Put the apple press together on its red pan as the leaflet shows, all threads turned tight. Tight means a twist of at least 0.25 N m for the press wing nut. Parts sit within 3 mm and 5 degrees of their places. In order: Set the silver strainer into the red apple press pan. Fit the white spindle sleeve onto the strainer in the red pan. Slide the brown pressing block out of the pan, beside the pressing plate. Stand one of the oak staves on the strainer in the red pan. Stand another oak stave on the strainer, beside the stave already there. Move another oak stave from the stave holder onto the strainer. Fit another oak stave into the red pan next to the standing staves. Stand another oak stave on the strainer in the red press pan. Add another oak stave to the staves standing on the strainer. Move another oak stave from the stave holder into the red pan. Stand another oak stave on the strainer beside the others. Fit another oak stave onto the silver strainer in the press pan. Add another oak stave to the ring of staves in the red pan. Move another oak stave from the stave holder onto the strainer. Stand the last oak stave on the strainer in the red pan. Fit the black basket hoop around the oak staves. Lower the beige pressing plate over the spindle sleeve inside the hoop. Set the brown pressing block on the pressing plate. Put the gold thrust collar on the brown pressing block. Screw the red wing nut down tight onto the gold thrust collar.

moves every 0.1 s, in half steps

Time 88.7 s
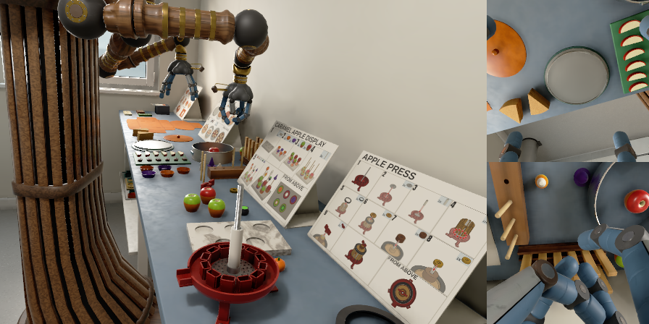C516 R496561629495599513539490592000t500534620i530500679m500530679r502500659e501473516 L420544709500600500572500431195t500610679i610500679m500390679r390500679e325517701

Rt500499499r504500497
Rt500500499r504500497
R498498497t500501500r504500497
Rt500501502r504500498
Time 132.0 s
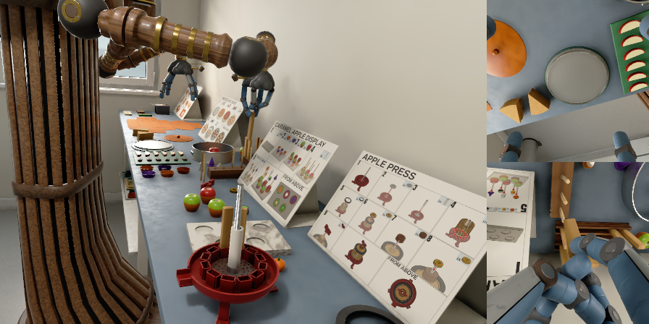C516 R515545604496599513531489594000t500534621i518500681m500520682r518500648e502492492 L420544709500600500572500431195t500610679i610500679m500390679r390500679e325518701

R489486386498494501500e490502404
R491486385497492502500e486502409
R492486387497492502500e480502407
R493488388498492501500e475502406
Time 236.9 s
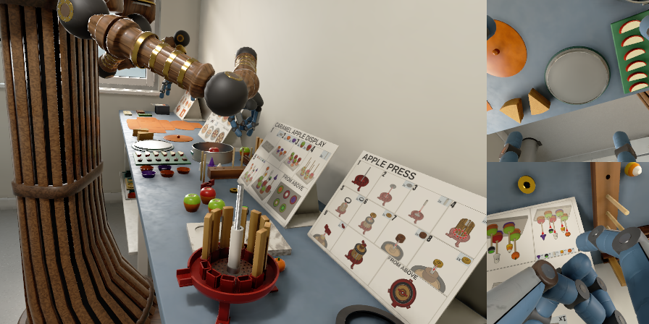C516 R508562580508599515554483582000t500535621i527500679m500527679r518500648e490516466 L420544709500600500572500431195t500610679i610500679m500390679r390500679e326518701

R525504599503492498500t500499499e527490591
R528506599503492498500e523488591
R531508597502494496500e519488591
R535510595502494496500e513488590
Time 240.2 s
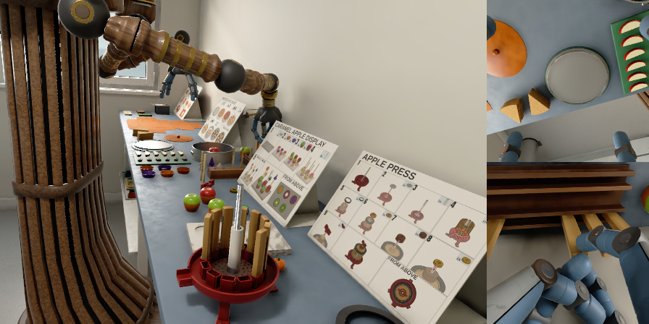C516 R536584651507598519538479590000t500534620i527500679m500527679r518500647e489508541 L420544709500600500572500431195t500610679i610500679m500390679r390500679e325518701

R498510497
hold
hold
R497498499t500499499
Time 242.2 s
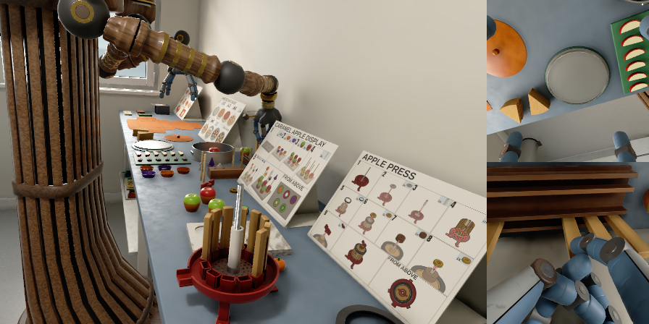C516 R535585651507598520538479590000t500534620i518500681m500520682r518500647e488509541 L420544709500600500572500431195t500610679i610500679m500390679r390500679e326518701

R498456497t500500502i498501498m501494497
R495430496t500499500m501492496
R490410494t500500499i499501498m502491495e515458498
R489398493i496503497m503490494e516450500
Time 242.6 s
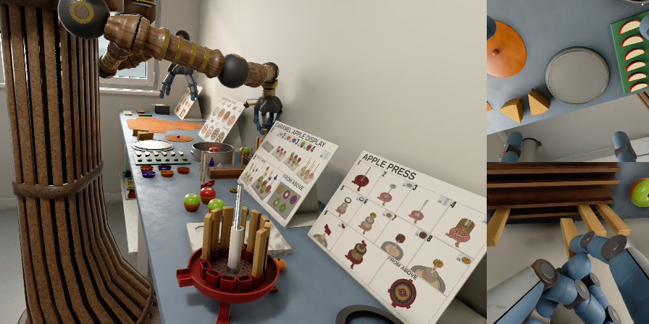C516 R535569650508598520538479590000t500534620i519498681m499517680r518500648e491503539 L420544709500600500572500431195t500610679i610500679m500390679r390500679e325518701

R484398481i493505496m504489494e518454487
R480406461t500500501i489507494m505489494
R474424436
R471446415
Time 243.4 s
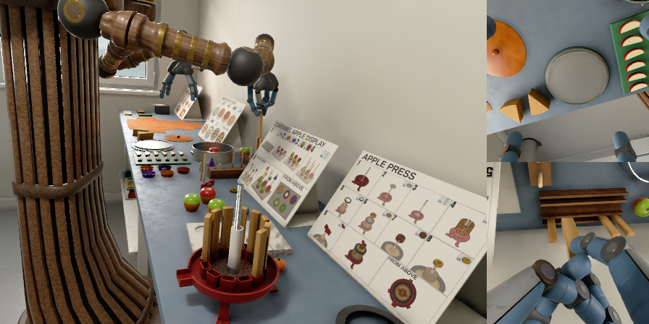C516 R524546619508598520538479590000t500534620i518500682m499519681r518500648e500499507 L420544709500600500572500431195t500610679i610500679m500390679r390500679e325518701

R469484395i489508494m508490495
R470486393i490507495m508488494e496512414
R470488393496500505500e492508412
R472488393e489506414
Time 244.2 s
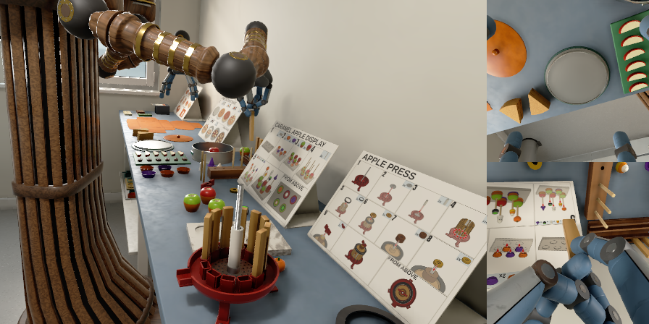C516 R513540573507598519539480590000t500534619i518500681m499519681r518500648e494504464 L420544709500600500572500431195t500610679i610500679m500390679r390500679e325518701

R480492391498500504500e469468400
R482492390e460488403
R484494389
R485496391
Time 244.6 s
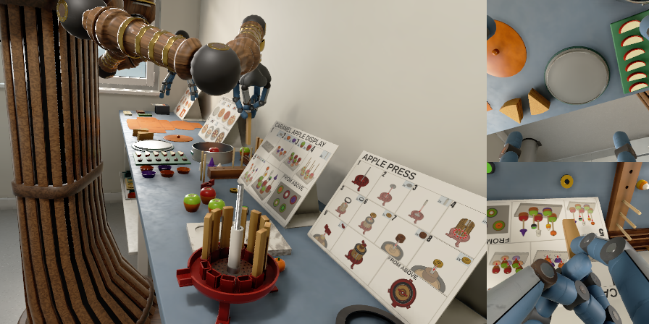C516 R510539549506598518539481590000t500534619i518500682m500519681r518500647e485501442 L420544709501600500572500431195t500610679i610500679m500390679r390500679e326518701

R485496391498500504500e443500415
R486496390e439464408
R487496390e432460408
R485494391
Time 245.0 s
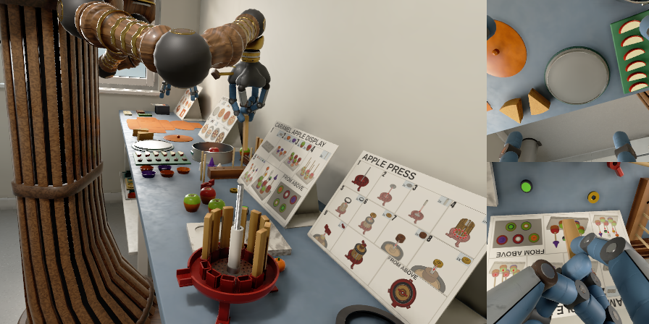C516 R507538525505598517539482590000t500534619i518500682m500519681r518500647e470497421 L420544709501600500572500431195t500610679i610500679m500390679r390500679e326518701

R485494391498500501500
R485494391
R486496392e419498441
R486496392498500504500
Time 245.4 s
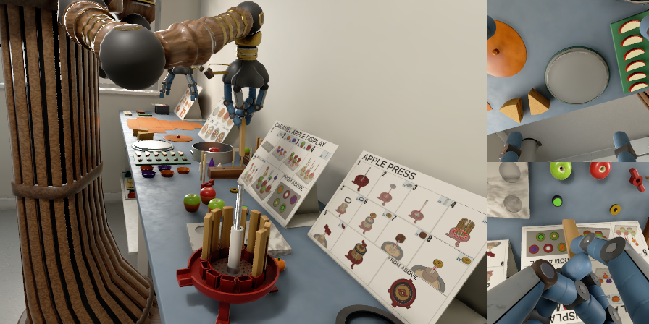C516 R504537502505598517539483590000t500534619i518500682m500519681r518500647e452498406 L420544709501600500572500431195t500610679i610500679m500390679r390500679e326518701

R486494392e416492447
R486494392e409460444
R485496391e408458450
R485494391e413480463
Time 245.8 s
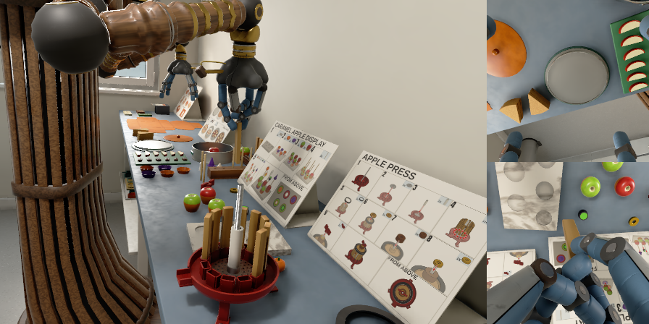C516 R501536478504599516539483591000t500534619i518500682m500519681r518500647e431493394 L420544709501600500572500431195t500610679i610500679m500390679r390500679e326518701

R487494394
R487494394
R486494392497500502500
R486494392e433492484
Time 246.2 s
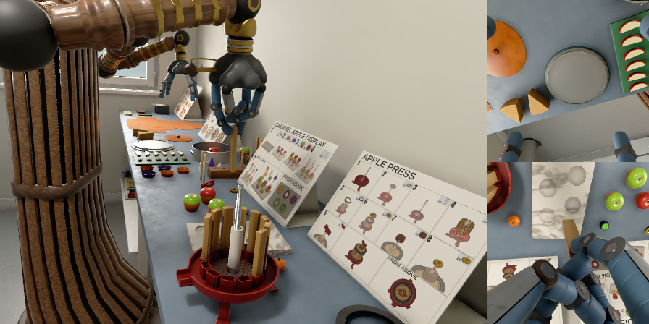C516 R499535457503599516539484591000t500534619i518500682m500519681r518500648e414494389 L420544709500600500572500431195t500610679i610500679m500390679r390500679e326518701

R485496395e440490489
R485496395e441494490
R487494394e448494494
R486494392e453492495
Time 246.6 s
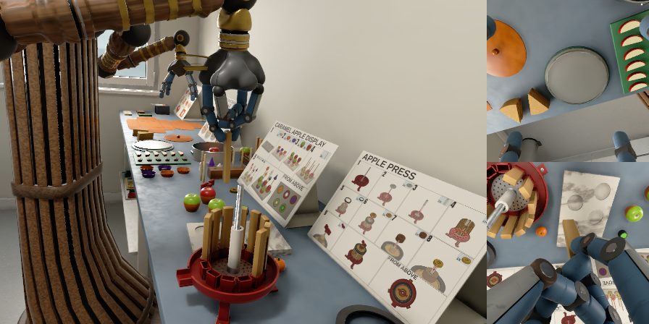C516 R496534431503599516539484591000t500534619i518500682m500519681r518500647e400493387 L420544709500600500572500431195t500610679i610500679m500390679r390500679e326518701

R484494393496502500500e459492496
R485494395e468490498
R486496397e471490498
R485502395498500501500e471490498
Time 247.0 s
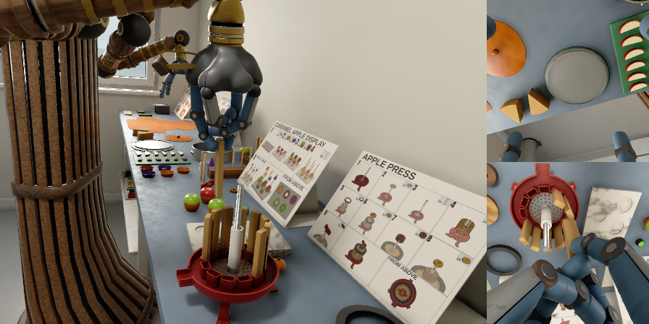C516 R493534410503599515540485591000t500534619i518500682m500519681r518500648e392491386 L420544708500600500572500431195t500610679i610500679m500390679r390500679e326518701

R488526417
R492564454
R497592483
R499602498e490550511
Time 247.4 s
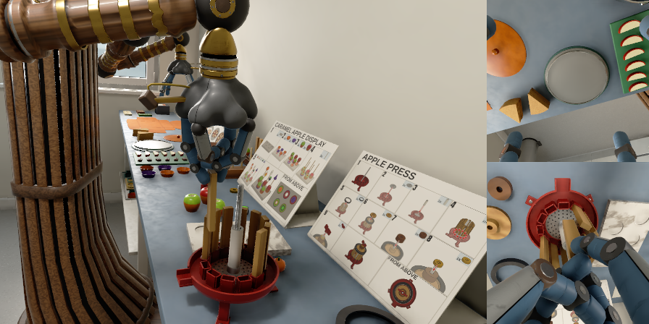C516 R491549398502599515540485591000t500534619i518500682m500519681r518500647e388498387 L420544708500600500572500431195t500610679i610500679m500390679r390500679e326518701

R499592503e492542510
R498568504e493534509
R498542504
hold
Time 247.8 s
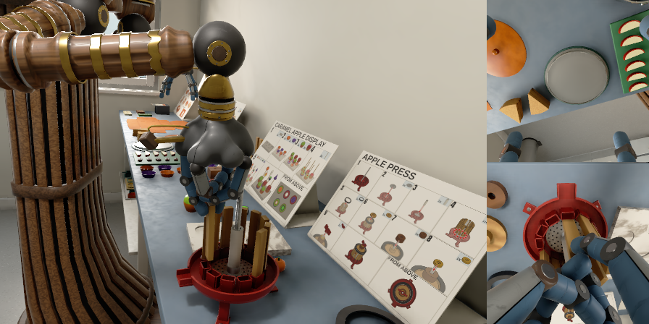C516 R492563398502599515540486591000t500534619i518500682m500519681r518500648e387505389 L420544708500600500572500431195t500610679i610500679m500390679r390500679e326518701

hold
R498498501
hold
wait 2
R498498504
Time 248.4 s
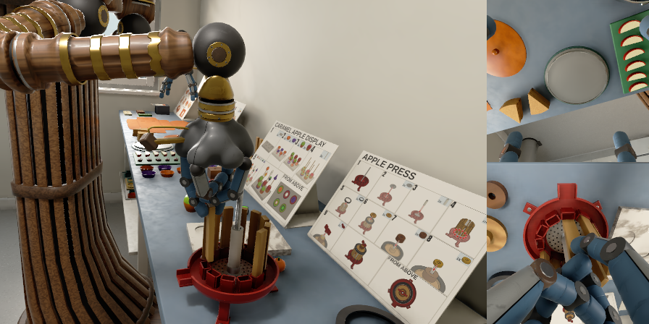C516 R492563398502599514540486591000t500534619i518500682m500519681r518500647e387505389 L420544708500600500572500431195t500610679i610500679m500390679r390500679e326518701

hold
hold
hold
hold
R499500503494496506500
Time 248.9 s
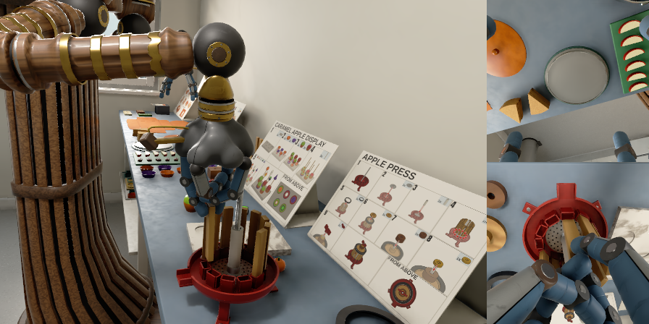C516 R491563398502599514540487591000t500534619i518500682m500519681r518500647e387506389 L420544708500600500572500431195t500610679i610500679m500390679r390500679e326518701

R500504504491492508500
R501502506494494506500
R499498503
R498496501498500501500
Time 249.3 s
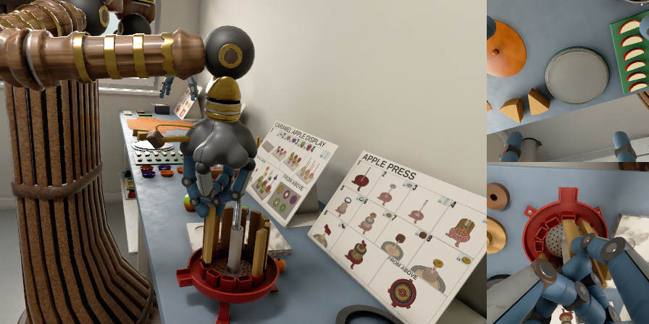C516 R492564399497599510537492593000t500534619i518500682m500519681r518500647e390504389 L420544708500600500572500431195t500610679i610500679m500390679r390500679e326518701

R496498500
hold
hold
R497502502
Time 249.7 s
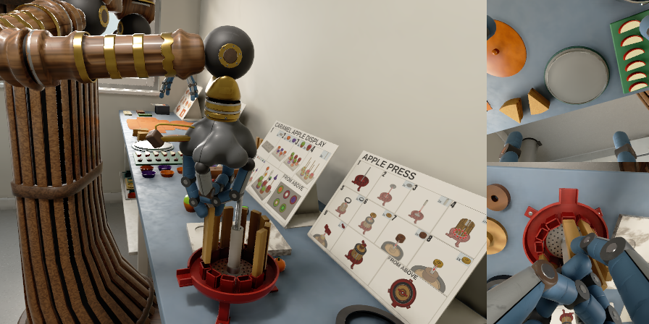C516 R492564399497600510537492593000t500534619i518500682m500519681r518500647e390503389 L420544708500600500572500431195t500610679i610500679m500390679r390500679e326518701

R497506502
R498510501
R497512499
R498514501
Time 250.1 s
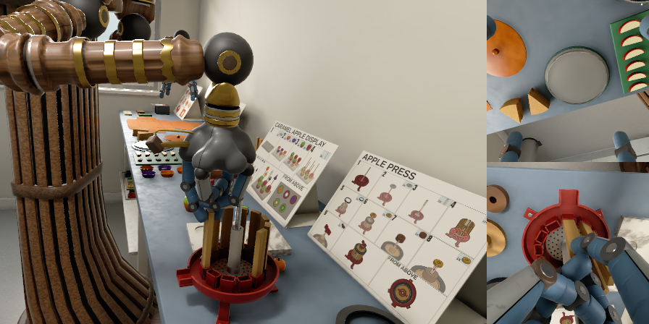C516 R491566399497599510537492593000t500534619i518500682m500519681r518500647e390505389 L420544708500600500572500431195t500610679i610500679m500390679r390500679e326518701

hold
hold
hold
R498508501
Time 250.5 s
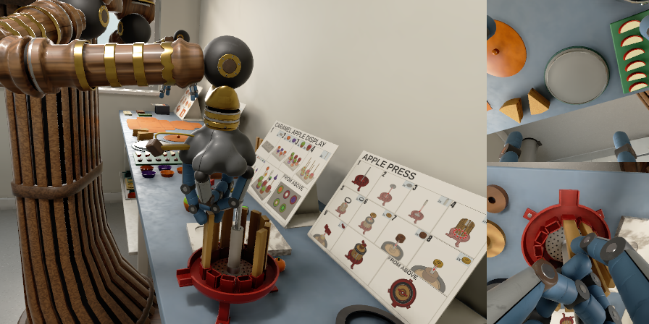C516 R492567399497600510537492593000t500534619i518500682m500519681r518500647e390505389 L420544708500600500572500431195t500610679i610500679m500390679r390500679e326518701

R497520499
R497524499
R497522499
R497512502
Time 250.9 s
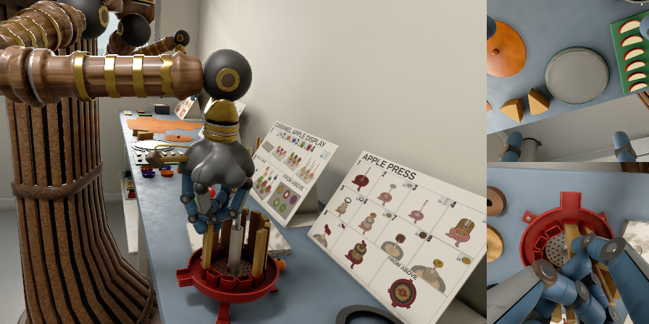C516 R491573399497599510537492593000t500534619i518500682m500519681r518500647e390508390 L420544708500600500572500431195t500610679i610500679m500390679r390500679e326518701

hold
R498500501
hold
Rt500500503i505500501m500505501
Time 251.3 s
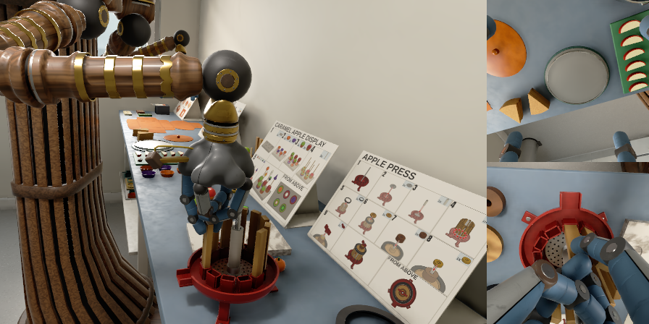C516 R491572399497599510537492593000t500534619i518500682m500519681r518500647e390508390 L420544708500600500572500431195t500610679i610500679m500390679r390500679e326518701

Rt500500501i505500500m500505500
Rt500500499i505500500m500505500
Rt500500499i505500500m500505500
Rt500500501i504500500m500504500
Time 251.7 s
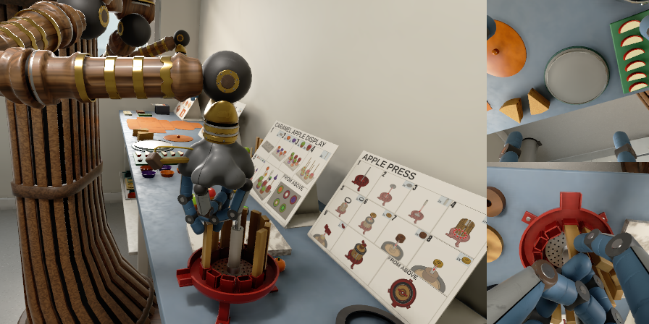C516 R491573399497599510537492593000t500534619i524500682m500524681r518500647e390509390 L420544708500600500572500431195t500610679i610500679m500390679r390500679e326518701

Ri505500500m500504500
Rt500500502m500503499
Rt500500502
Ri502500499m500501499
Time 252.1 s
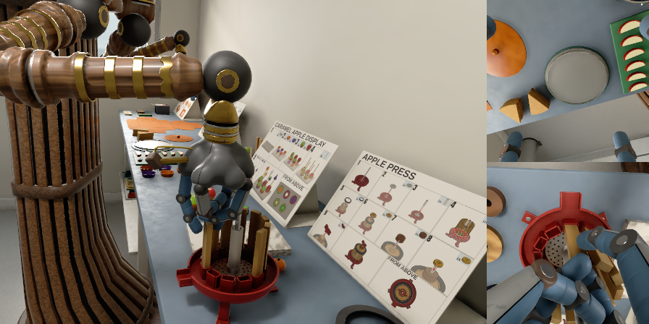C516 R491573399497599510537492593000t500535621i528500682m500527680r518500647e390509390 L420544708500600500572500431195t500610679i610500679m500390679r390500679e326518701

Rm500500499
Rt500499500i500500499
Rt500499499i499500498
hold
R498496501
R498482501t500500501
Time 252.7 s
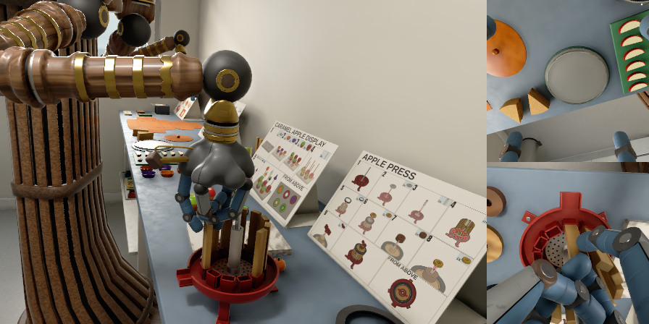C516 R491572399497599510537492593000t500534620i527500679m500527679r518500648e390508390 L420544708500600500572500431195t500610679i610500679m500390679r390500679e326518701

R498464501t500500502e500476493
R497434502e501464490
R497414511e503458489
R502436547502500499500e510476494
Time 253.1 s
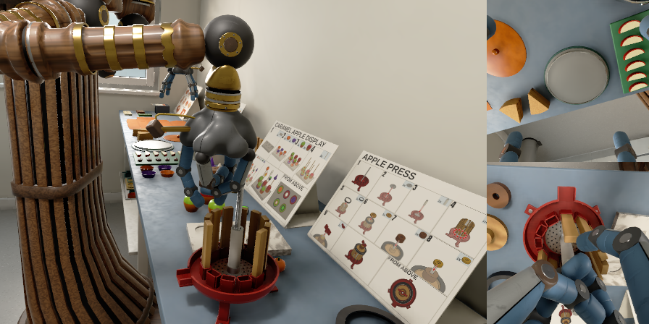C516 R492558401498600509537492593000t500534621i527500679m500527679r518500648e390502388 L420544708500600500572500431195t500610679i610500679m500390679r390500679e326518701

R507470587t500500499e518498499
R507494607e523514503
R508504609502500499500e526520505
R508508609e534518506
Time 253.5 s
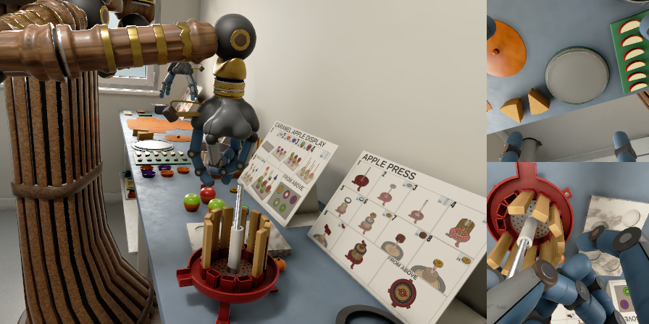C516 R493556420499600510537492593000t500534620i527500679m500527679r518500648e395503389 L420544709500600500572500431195t500610679i610500679m500390679r390500679e326518701

R507508607504500500500t500500501e539518507
R507506607t500500502e542520508
R506506605e548522511
R507508607502500499500e554520513
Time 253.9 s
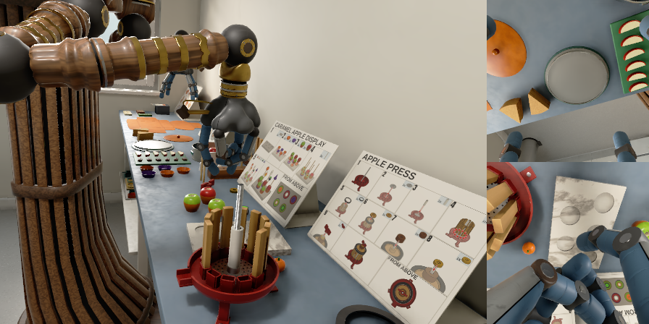C516 R496559447499599511537490592000t500535621i527500679m500527679r518500647e405507391 L420544709500600500572500431195t500610679i610500679m500390679r390500679e326518701

R507506607503500498500e557518515
R504506606t500499499e562518519
R506506605e566520522
R506506605e571520526
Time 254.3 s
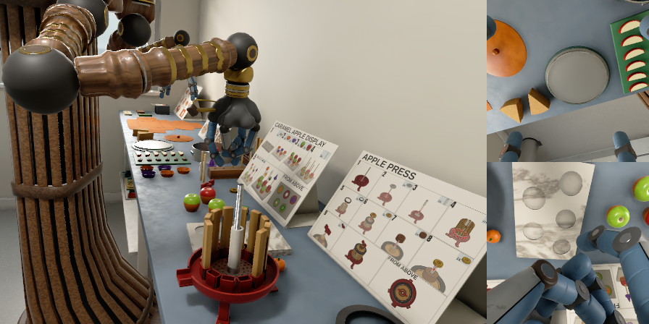C516 R498560471500599512537489592000t500534619i527500679m500527679r518500648e419510395 L420544709500600500572500431195t500610679i610500679m500390679r390500679e326518701

R506506605503500498500e574518531
R507506607t500500501e576518534
R506508605t500500502e579518540
R506508605503502498500e578516547
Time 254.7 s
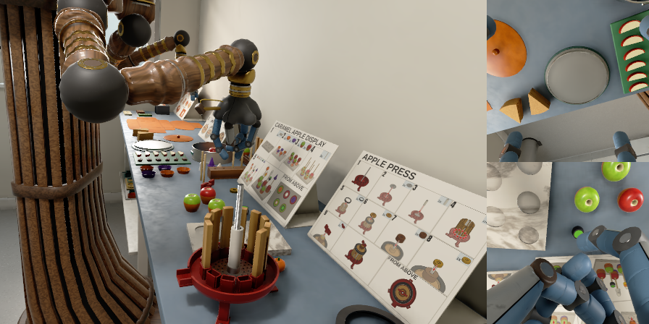C516 R499562494500599512537488592000t500534621i527500679m500527679r518500647e436514402 L420544709500600500572500431195t500610679i610500679m500390679r390500679e326518701

R506506605
R506506605t500500501
R506506605t500500499
R508506604503500498500
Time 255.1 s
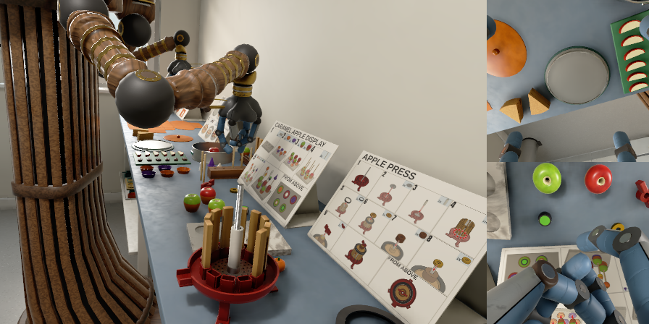C516 R501564518501599513538487592000t500534620i527500679m500527679r518500648e455517415 L420544709500600500572500431195t500610679i610500679m500390679r390500679e326518701

R508506604e573508569
R507508603e572502571
R505506604502500496500t500500501
R505506604t500500502
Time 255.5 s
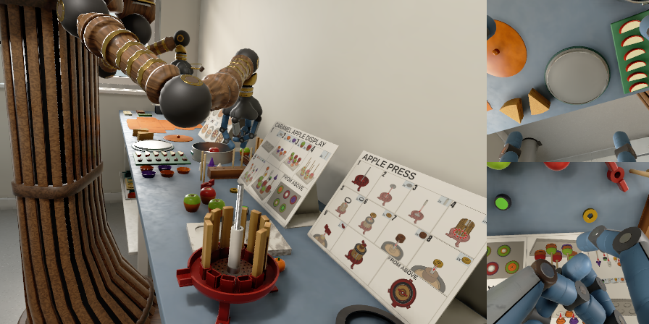C516 R503565542502599514538486591000t500534620i527500679m500527679r518500647e471518432 L420544709500600500572500431195t500610679i610500679m500390679r390500679e326518701

R508506604503500498500t500500502
R508506604503500498500
R508506602e549498587
R510506601502500496500t500499499e544496588
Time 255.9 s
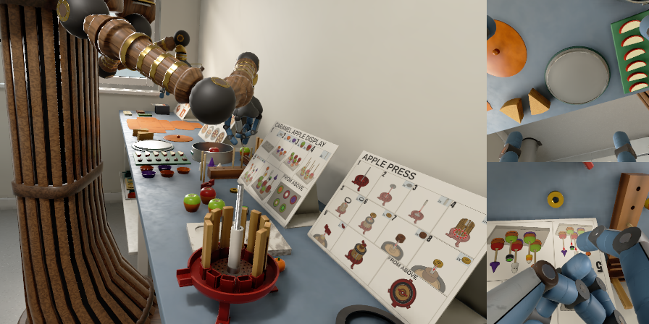C516 R506567565502599515538486591000t500535621i527500679m500527679r518500648e483519452 L420544709500600500572500431195t500610679i610500679m500390679r390500679e326518701

R513504601e540496588
R516504602505500497500e535496591
R520502602e530494591
R521504599t500500501e525492594
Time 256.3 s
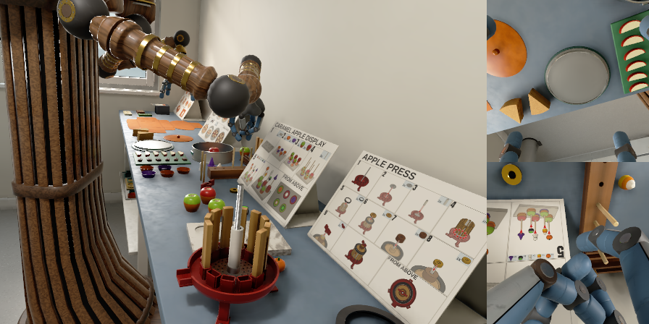C516 R509568586503599516538484591000t500534619i527500679m500527679r518500648e492518473 L420544709500600500572500431195t500610679i610500679m500390679r390500679e326518701

R523502598t500500502e522488596
R525502599502500496500e518486594
R525502599504500495500e513486594
R527500598t500500501e508484593
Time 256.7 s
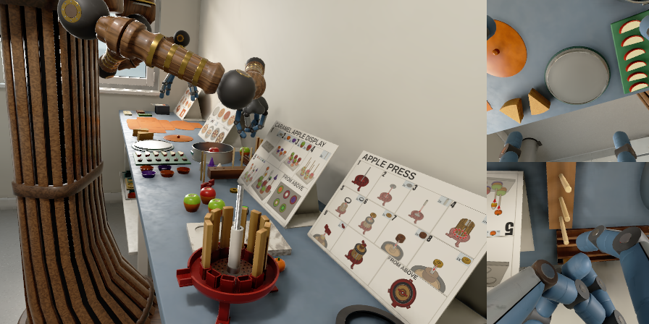C516 R515570611504599516538483591000t500534620i527500679m500527679r518500648e496515494 L420544709500600500572500431195t500610679i610500679m500390679r390500679e326518701

R530500596t500500499e503480593
R530500596504502495500e500478595
R530500596
R531500597
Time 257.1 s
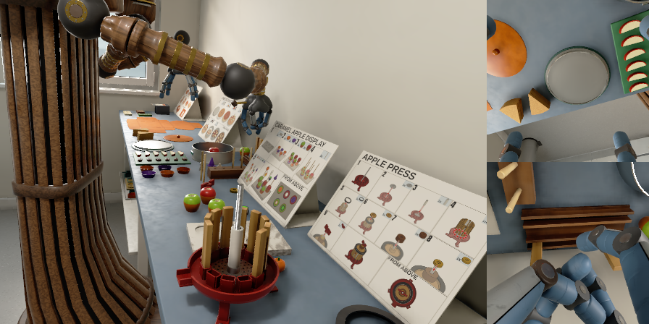C516 R522570633505598517538482591000t500534619i527500679m500527679r518500648e496510516 L420544709500600500572500431195t500610679i610500679m500390679r390500679e326518701

R533500596t500500501
R533500596504500495500t500500502e476472606
R530500591t500500502e470468603
R525498574504500495500
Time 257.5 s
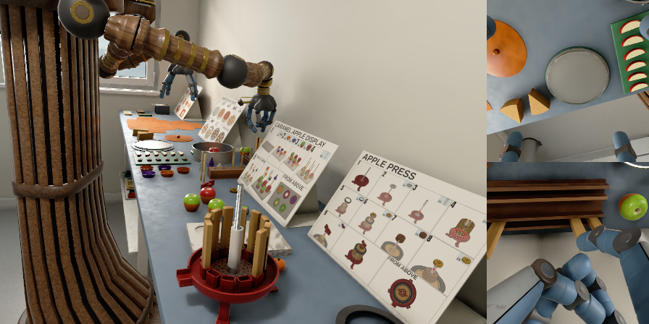C516 R528571652505598518538482591000t500534621i527500679m500527679r518500647e490504540 L420544709500600500572500431195t500610679i610500679m500390679r390500679e326518701

R517496553
R511496523t500499499
hold
hold
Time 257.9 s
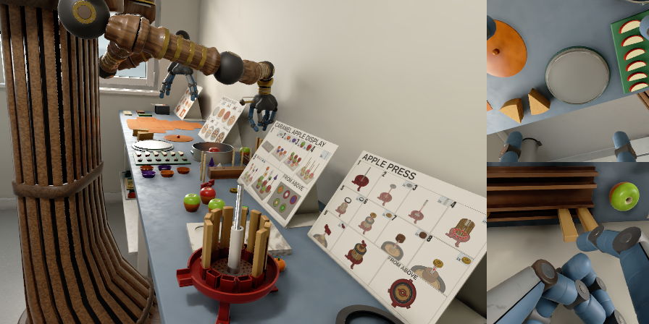C516 R530571660506598519538480590000t500534619i527500679m500527679r518500648e487501549 L420544709500600500572500431195t500610679i610500679m500390679r390500679e326518701

hold
Rt500500501
Rt500500502
R496498498
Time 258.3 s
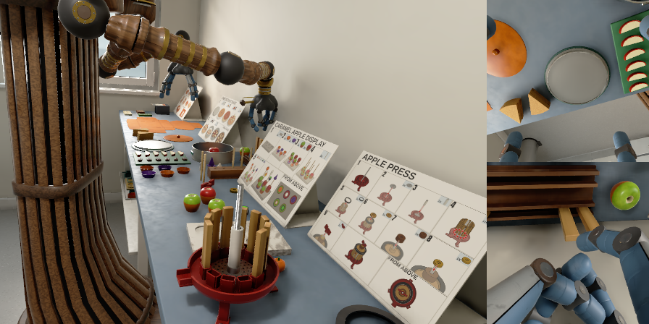C516 R530571660507598519538480590000t500534620i527500679m500527679r518500647e487502549 L420544709500600500572500431195t500610679i610500679m500390679r390500679e326518701

Rt500500502
hold
Rt500500499
hold
hold
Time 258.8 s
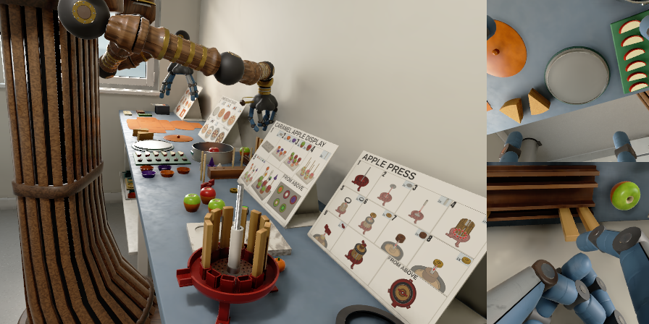C516 R530571660507598519538480590000t500534619i527500679m500527679r518500648e487502548 L420544709500600500572500431195t500610679i610500679m500390679r390500679e326518701

R501510497
R503524498t500500501
R504538500t500500502
R504544500t500500502
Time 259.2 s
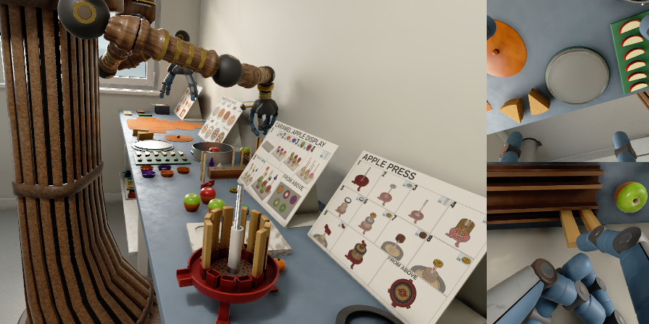C516 R531578660507598519538480590000t500534621i527500679m500527679r518500647e486504550 L420544709500600500572500431195t500610679i610500679m500390679r390500679e326518701

R502542499
R499534498502500499500
R499524498t500499499
R498516497
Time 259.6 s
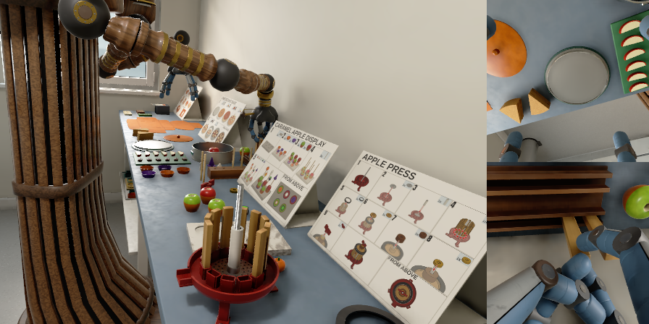C516 R532585660507598519538480590000t500534620i527500679m500527679r518500648e484508551 L420544709500600500572500431195t500610679i610500679m500390679r390500679e326518701

R496506498
hold
Rt500500501
Rt500500502
R498498497
hold
